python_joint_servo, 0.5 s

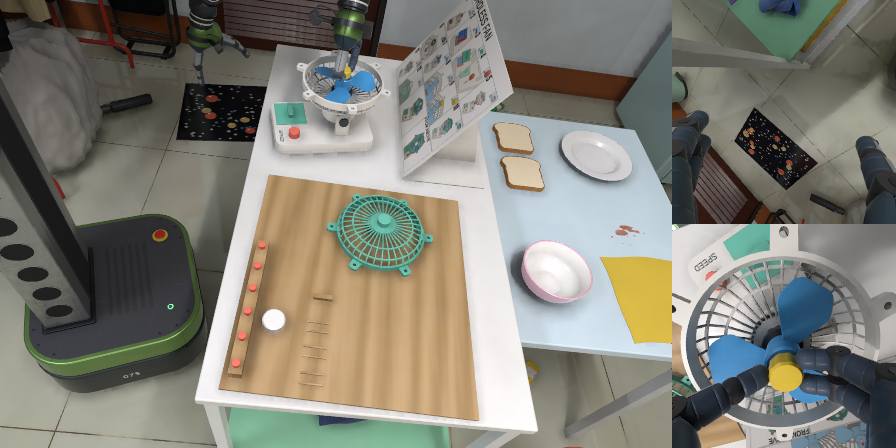R joints -20 41 38 -23 -108 -38, 625 -70 961, 5 4 -100, 55 83 6, 21, tips 0 -20 129, 12 18 130, -12 19 131. L joints 14 0 62 0 -80 1, 420 307 749, 37 11 -92, -89 -25 -39, 126, tips 0 75 145, 12 -74 147, -12 -74 147. Torso joints 806. Base. Camera 258 -885 1578, 28 55 -79, 94 -32 11
right.servo_j([-0.341, 0.717, 0.668, -0.406, -1.884, -0.667])
right.gripper.move(0.021)
right.move_thumb(0.000, -0.020, 0.129)
right.move_index(0.012, 0.018, 0.130)
right.move_middle(-0.012, 0.019, 0.131)
left.servo_j([0.247, 0.007, 1.090, 0.006, -1.397, 0.024])
left.gripper.move(0.126)
left.move_thumb(0.000, 0.075, 0.145)
left.move_index(0.012, -0.074, 0.147)
left.move_middle(-0.012, -0.074, 0.147)
torso.move(0.806)
base.move(0.000, 0.000, 0.000)

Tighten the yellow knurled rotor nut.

right.servo_j([-0.225, 0.771, 0.568, 0.299, -1.908, 0.484])
right.gripper.move(0.005)
right.move_thumb(0.000, -0.016, 0.128)
right.move_index(0.012, 0.016, 0.129)
right.move_middle(-0.012, 0.016, 0.130)
left.servo_j([0.247, 0.006, 1.091, 0.005, -1.397, 0.025])
